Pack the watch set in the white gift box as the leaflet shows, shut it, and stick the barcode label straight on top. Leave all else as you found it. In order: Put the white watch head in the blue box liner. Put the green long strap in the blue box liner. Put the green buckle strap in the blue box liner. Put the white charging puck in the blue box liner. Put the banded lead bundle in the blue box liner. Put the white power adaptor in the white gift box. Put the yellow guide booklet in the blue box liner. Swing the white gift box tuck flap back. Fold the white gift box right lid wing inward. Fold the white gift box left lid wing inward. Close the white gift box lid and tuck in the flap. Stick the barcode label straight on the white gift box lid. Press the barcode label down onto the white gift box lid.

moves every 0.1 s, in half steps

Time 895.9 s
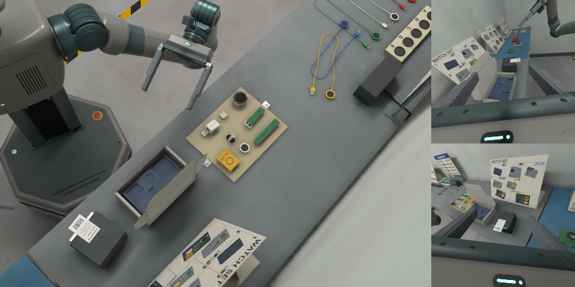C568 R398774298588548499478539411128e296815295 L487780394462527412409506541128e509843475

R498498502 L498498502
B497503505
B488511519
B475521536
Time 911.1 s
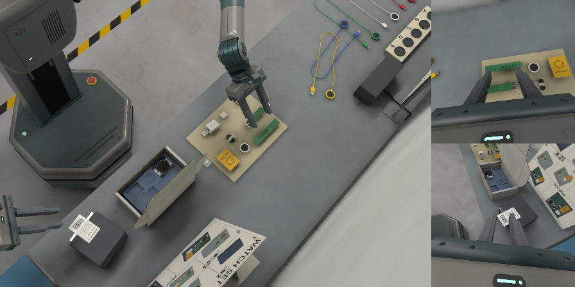C568 R419808316570567525533500406029e318823325 L564833406545579458432500427060e528789519

hold
hold
L511502489500500500540
L524508478500500500540
L535512467500500500540
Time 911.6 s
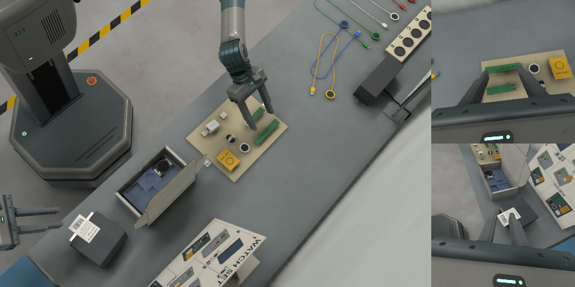C568 R419808317570567524533500406029e318823325 L565833406545579458432500427075e528790518

L539516463500500500538
L531520469
L520524480e500506472
L509526491500498498500
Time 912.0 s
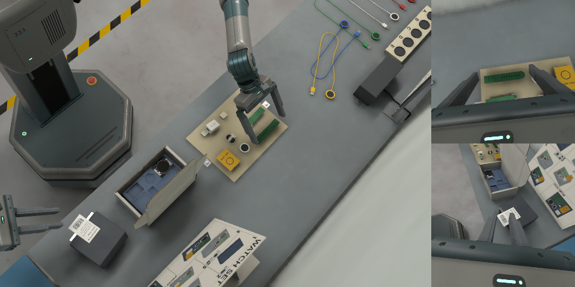C568 R419808316570567524533500406029e318823325 L571837400544579458432500427128e528791512

L504526498
L500524502
L500522502
L500516502
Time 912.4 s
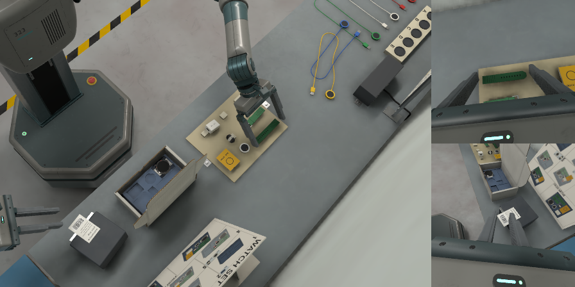C568 R419808316570567524533500406029e317823325 L572841399545579459432500426128e528792511

L500510502
hold
hold
hold
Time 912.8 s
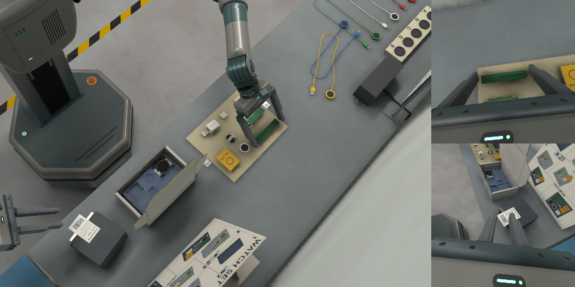C568 R419808316570567524533500406029e317823325 L572843399546579459432500426128e528793511

L498498502500500500487
hold
hold
hold
L500494500
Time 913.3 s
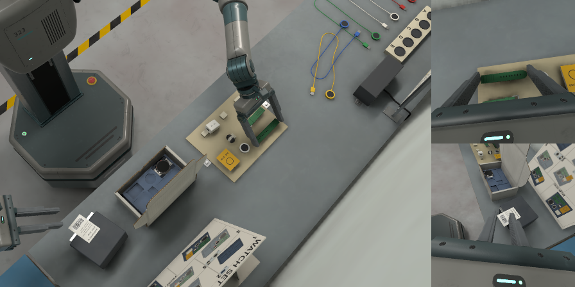C568 R419808316570567524533500406029e318823325 L572843399545579459432500426117e528793511

L500478500
L498454502
L488426499
L474408496
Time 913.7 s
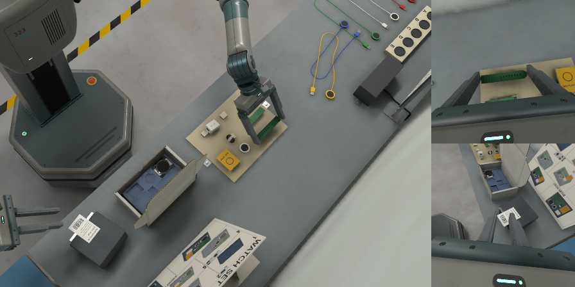C568 R419808316570567525533500406029e318823325 L571836399546579459432500426117e528791511

L437418484
L400440475
L370466467500502500500e501482462
L359478464
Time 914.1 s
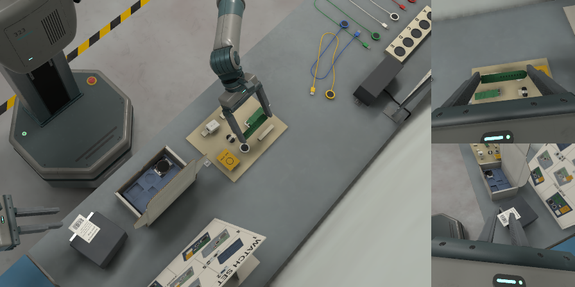C568 R419808316570567524533500406029e318823325 L559826395545579458432500427117e529787508

L357482461
L355482461
L355484459
L355484457
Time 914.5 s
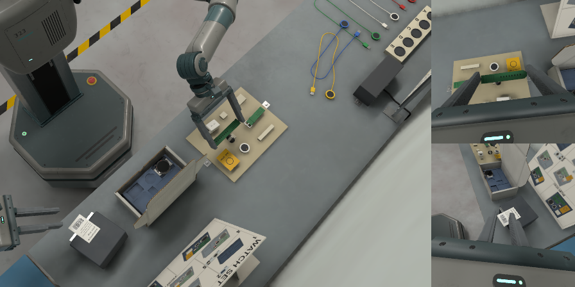C568 R419808316570567524533500406029e318824325 L533824388545579458432500427117e528785497

L360484448
L367484436e476486383
L376482421
L388482406
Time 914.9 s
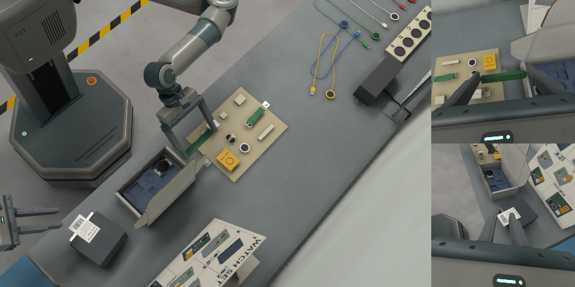C568 R419808316570567525533500406029e318824325 L512821376545579458432500427117e525783479

L399480393
L410482384
L420492383498502502500
L431508390
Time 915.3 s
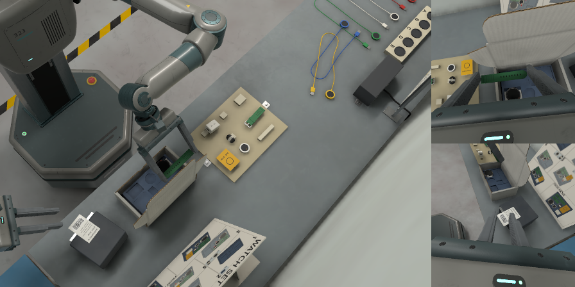C568 R419808316570567525533500406029e318824325 L497819357545579458432500427117e516781456

L455534416
L479558444
L497576470
L505576484
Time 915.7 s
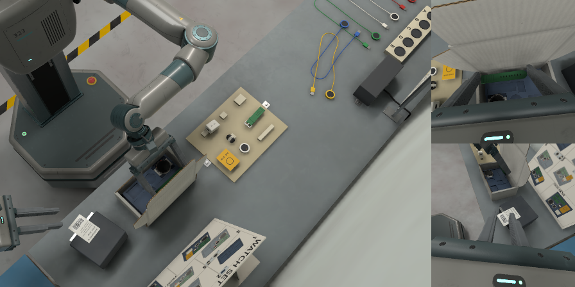C568 R419808316570567525533500406029e318824325 L494828347544579458432500427117e510785447

L505564494e498534502
L504546498
L502528500
L502516502500500500500
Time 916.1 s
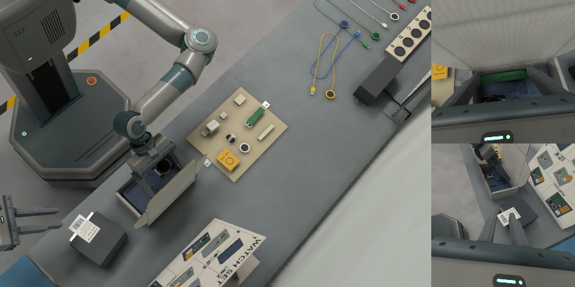C568 R419808316570567525533500406029e317823325 L494836347544579457431500427117e509790447

hold
L500502502
hold
hold
hold
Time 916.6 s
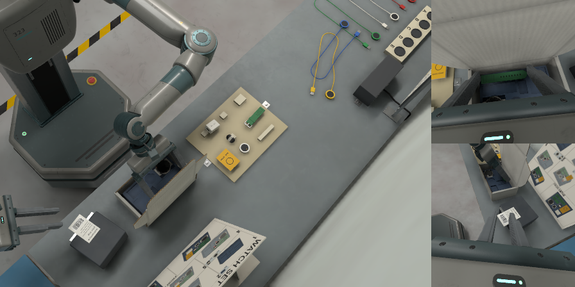C568 R419808316570567525533500406029e317823325 L494837346544579458431500427117e509790447

hold
L502500504500498500500
L504504504
L504508504500496500500
L502510502
L500510502
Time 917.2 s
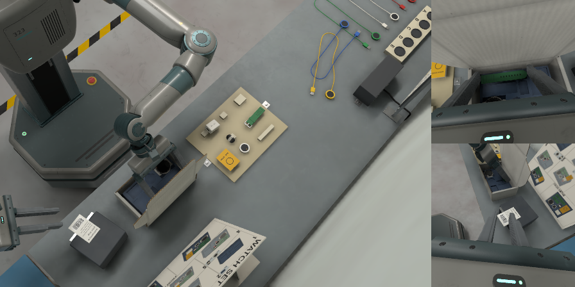C568 R419808316570567525533500406029e317823325 L495838347545579459433500426117e509791447

L500508502
hold
hold
L500500504500500500503
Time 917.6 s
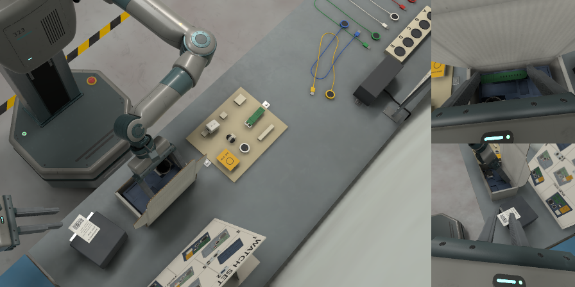C568 R419808316570567525533500406029e317823325 L495839347545579459433500426117e509792446

hold
L500496504
L500482504
L497462506
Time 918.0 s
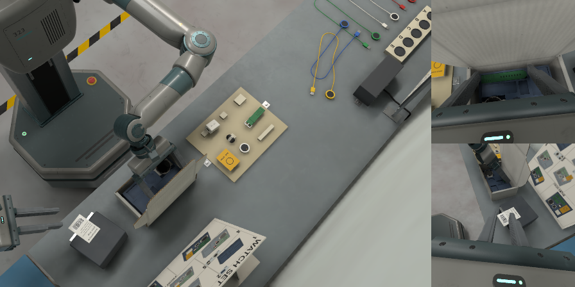C568 R419808316570567525533500406029e317823325 L495839347545579459433500426120e509792446

L493432507
L493410515
L509406539
L532418565
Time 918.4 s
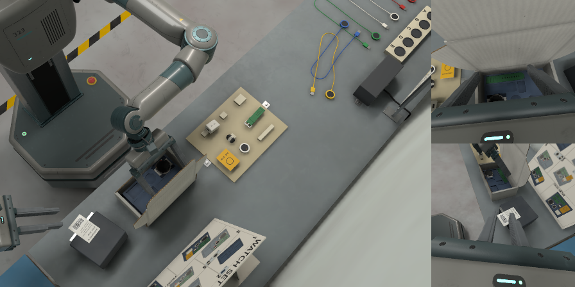C568 R419808316570567525533500406029e317823325 L494827349545579459433500426120e510785447

L562446590
L581474605
L593490610
L597500613502498502500
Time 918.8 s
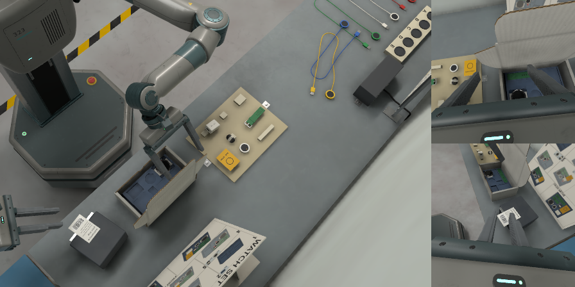C568 R419808316570567525533500406029e318823325 L503821362545579458433500426120e519782463

L601500611e551502633
L603502609
L607502606
L607500604502498502500
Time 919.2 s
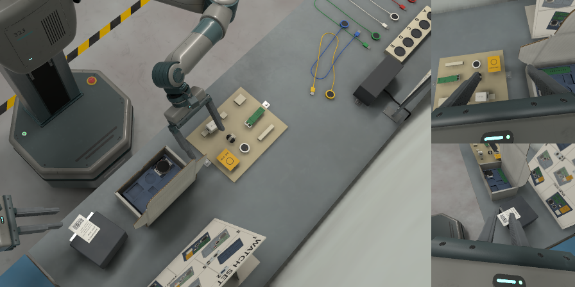C568 R419808316570567525533500406029e318824325 L519821379545579459433500426120e526783484

L612500602
L612500600e513504626
L614502600502498500500e508498621
L614502598
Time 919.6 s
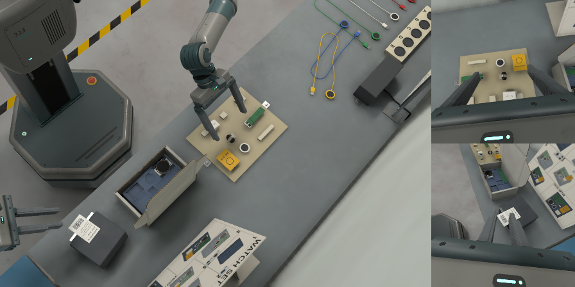C568 R419808316570567525533500406029e318823325 L537821395544580460434499425120e529784505

L610508594
L605516587500498500500
L584536568
L562552546
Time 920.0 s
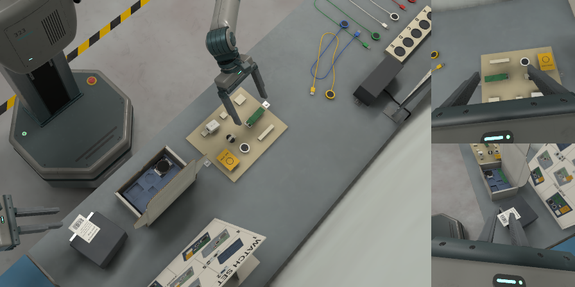C568 R419808317570567525533500406029e318824325 L556824411544581461434500425120e528785521

L536554521
L519544508500500500500
L508528503
L502516502
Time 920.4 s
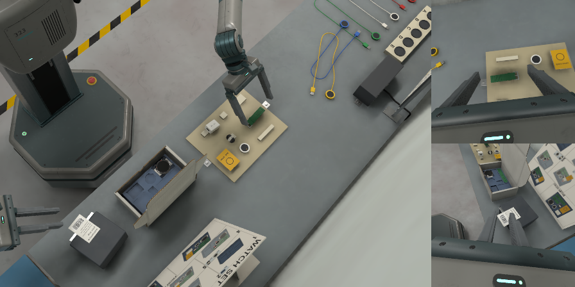C568 R419808316570567525533500406029e318824325 L561832414544581461434499425120e527788525

hold
hold
hold
hold
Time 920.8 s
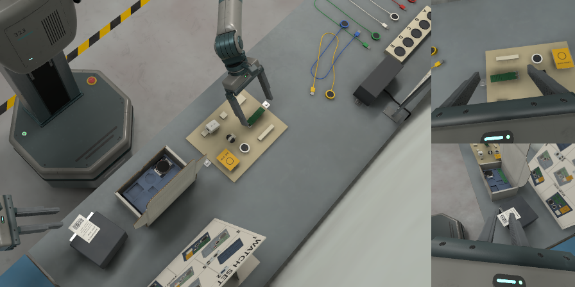C568 R419808316570567524533500406029e318824325 L561833414544581461434500425120e527789525

L502514496500498500482
L505530494
L505540492502498500500
L505540494e501510490
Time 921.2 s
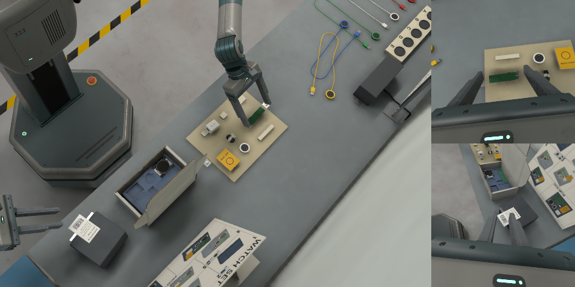C568 R419808316570567524533500406029e318824325 L562837413545581462435500424102e527791524

L502532496e501506494
L502524500e498510496
L500518502e499512494
L498512502e498510496
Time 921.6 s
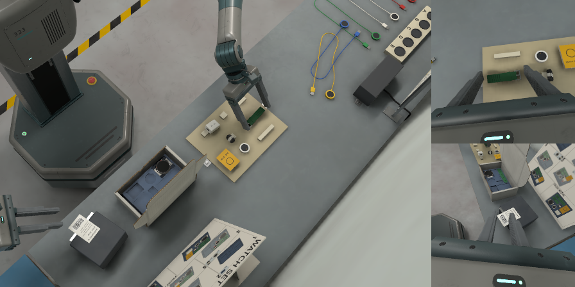C568 R419808316570567524533500406029e317823325 L563842413545581462435500424102e527792523

Le500504498
hold
hold
hold
hold
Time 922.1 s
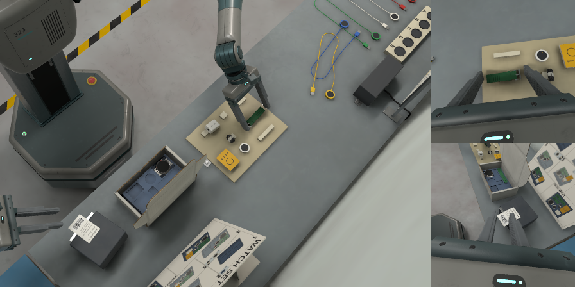C568 R419808316570567525533500406029e318823325 L562843413545581462435500424102e527792523

L500498502500500500482
hold
hold
hold
L498494502
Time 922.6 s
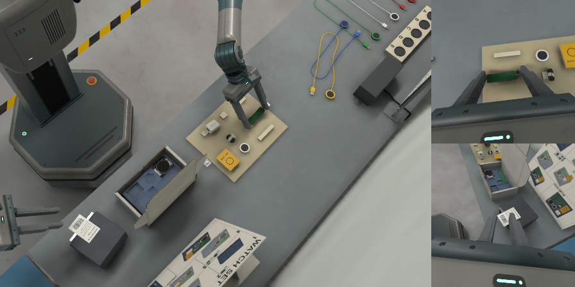C568 R419808316570567524533500406029e318823325 L563843413545581462435500424087e527792523

L498480502
L498458500
L494430497
L483412488
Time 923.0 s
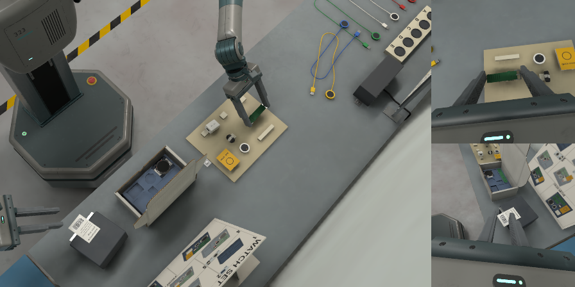C568 R419808316570567524533500406029e318823325 L562836412545581462435500424087e527790523

L455418468
L427438443500502500500
L402462425e506484410
L393474416e503488398
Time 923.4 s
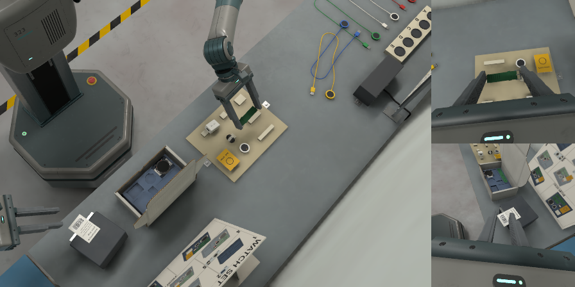C568 R419808316570567524533500406029e318823325 L551826403544581462435500424087e528786514

L389480414500502500500e499486392
L387482414
L387480414500502500500
L387480412
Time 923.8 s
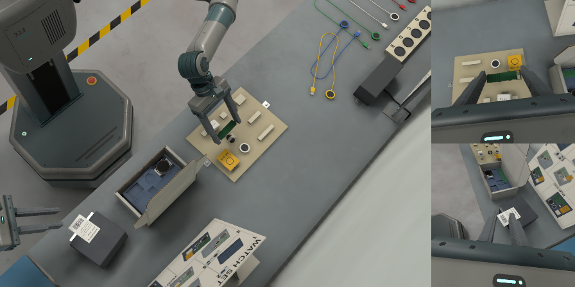C568 R419808316570567524533500406029e318823325 L533824389544581461434500425087e528784497

L387482412500502500500
L387482414
L387484414500504500500e465488376
L387482414e460484380
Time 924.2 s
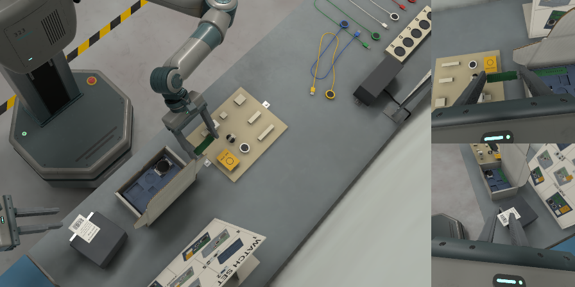C568 R419808316570567524533500406029e318823325 L518821376544581461433500426087e524783477

L387482414e454480380
L389484416498502500500
L396498421
L410518430498502500500
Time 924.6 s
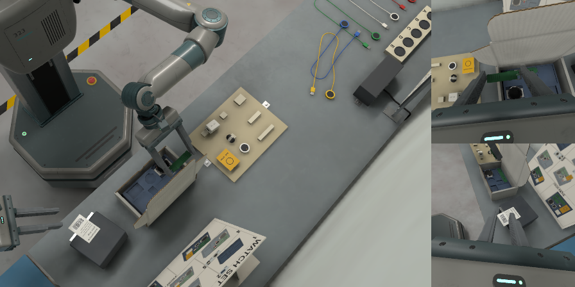C568 R419808316570567524533500406029e318823325 L498820360543581460432500426087e517780458

L436544450
L464564471
L487574489
L498572498
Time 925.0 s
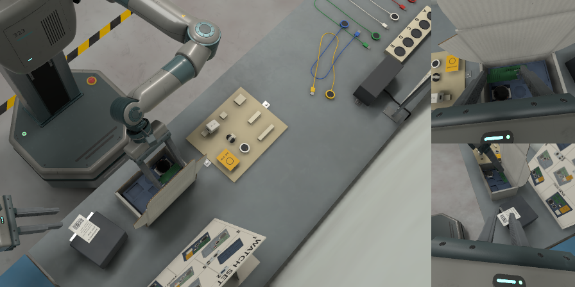C568 R419808316570567525533500406029e318823325 L492830354543581460432500427087e512785450

L500558502
L500540502
L500524502
L500514502
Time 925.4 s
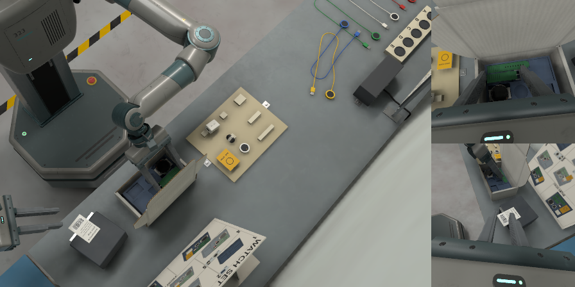C568 R419808316570567525533500406029e318823325 L492836354543581460432500427087e512790450

hold
hold
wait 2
L500500504
L499502506500502500500
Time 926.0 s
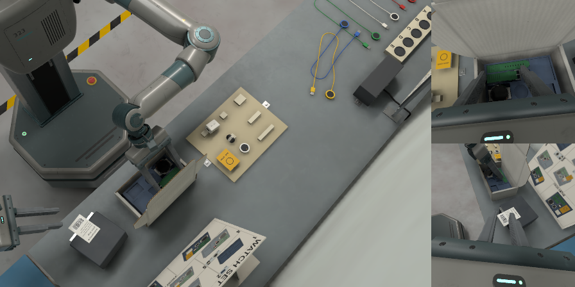C568 R419808316570567525533500406029e318823325 L492837354543581460432500427087e512791450

L499506506
L500508504
L500508504
L500506504
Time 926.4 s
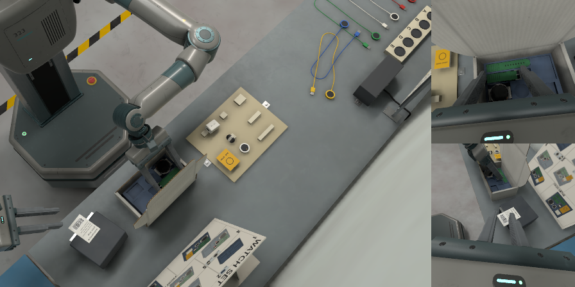C568 R419808316570567525533500406029e318823325 L492839354543581460431500427087e512792451

L500504504
hold
hold
L500500502500500500504
hold
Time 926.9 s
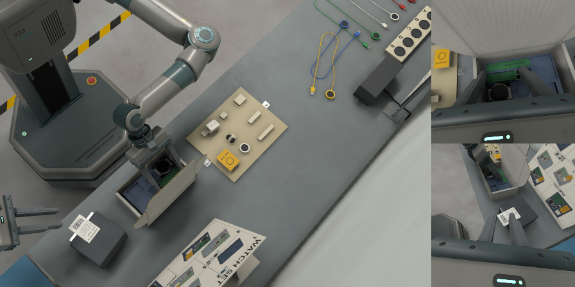C568 R419808316570567525533500406029e318823325 L492839355543581459431500427087e512792451

L500492502
L500474502
L498448502
L498416502
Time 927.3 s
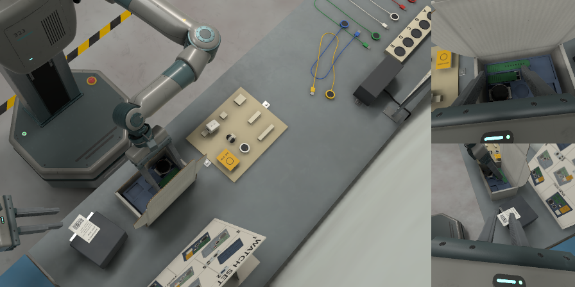C568 R419808316570567525533500406029e318823325 L492838354543581460431500427091e512791451

L509406515500502500500
L535410537500508500500
L563436564500512500500
L587464582500516500500e562482618
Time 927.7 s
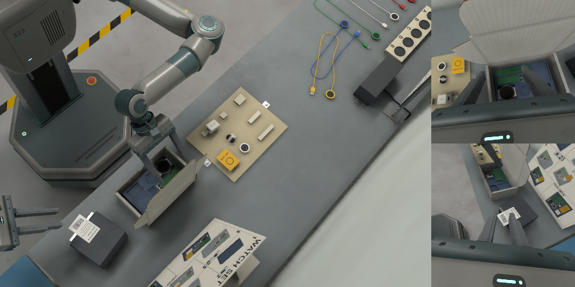C568 R418808316570567525533500406029e318823325 L496823359542581458429500430091e515783456

L602488591500518500500
L613498590500520500500
L617504584500520500500
L622504575500520500500
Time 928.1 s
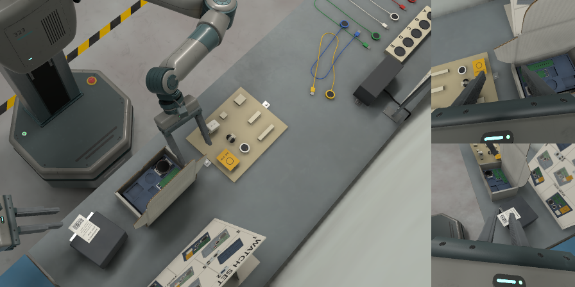C568 R419808316570567525533500406029e318823325 L511822371538581454423500437091e525783478

L629504565500518500500
L633504558500518500500
L634508550500518500500
L633514544500516500500e507508577
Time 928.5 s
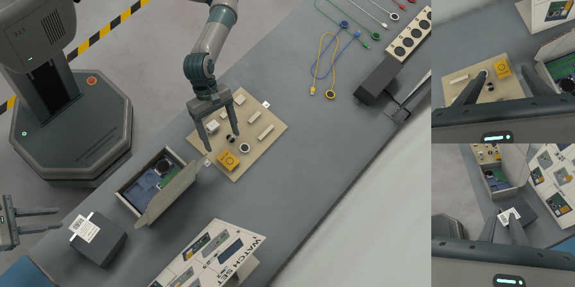C568 R419808316570567525533500406029e317823325 L531823381532581451416500445091e528785497

L615528534500514500500e503514554
L588546522498510500500e501520536
L555556511
L530550503
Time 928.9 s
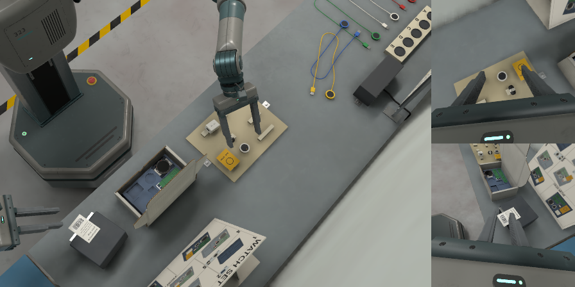C568 R419808316570567524533500406029e317823325 L550829386528581448412500452091e529788505

L512536501
L504520500
L500512500500500500500
hold
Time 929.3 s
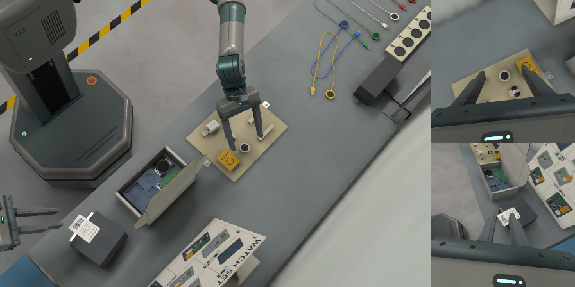C568 R419808316570567525533500406029e318823325 L552834386528581448412500452091e528790506

hold
L500498502
hold
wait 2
L500508498500504498460
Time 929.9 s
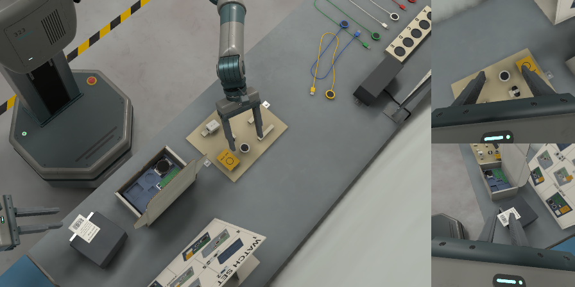C568 R419808316570567524533500406029e318823325 L552835386528581448412500452089e528790505

L503518494500506498460
L503528490500508498474
L505530490500508500500
L503530492500508500500
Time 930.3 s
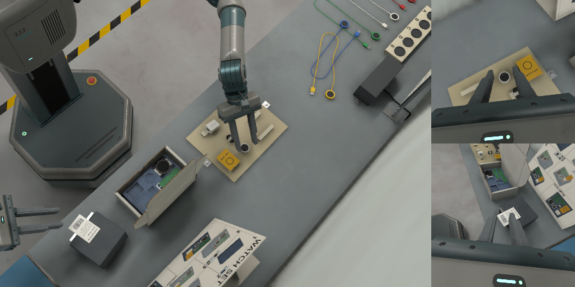C568 R419808316570567524533500406029e318823325 L552838385526581448410500456048e528792505

L500528496
L500524500
L500520500
L500512502
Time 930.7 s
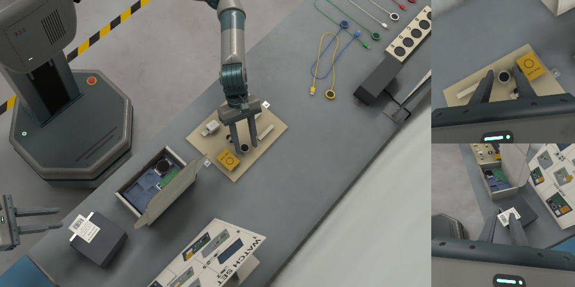C568 R419808316570567525533500406029e318823325 L553843384525581447409500458048e528794504

L498508502
L498504502
hold
hold
hold
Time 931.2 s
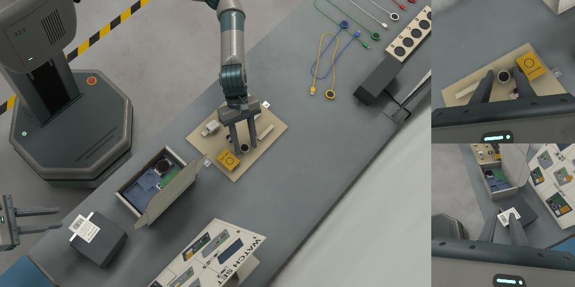C568 R419808316570567525533500406029e317823325 L553844384525581447409500458048e528795504

L500498502500500500481
hold
hold
hold
L498494502
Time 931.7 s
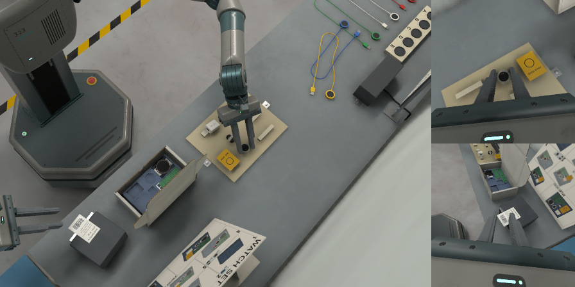C568 R419808316570567525533500406029e317823325 L553844384525581447409500458033e528795504

L498478502
L496458502
L492430501
L480410498
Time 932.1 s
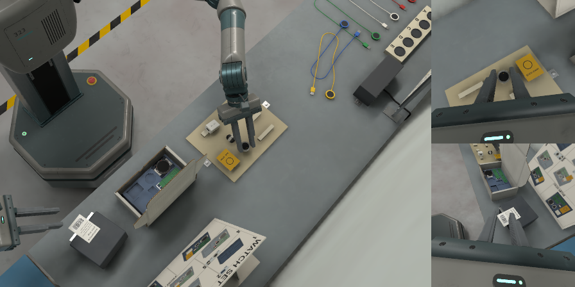C568 R419808316570567525533500406029e317823325 L552839384525581447409500458033e528793504

L446416493500496500500
L409438486500494500500
L377460479500492500500e498480456
L366472474500490500500e497480446
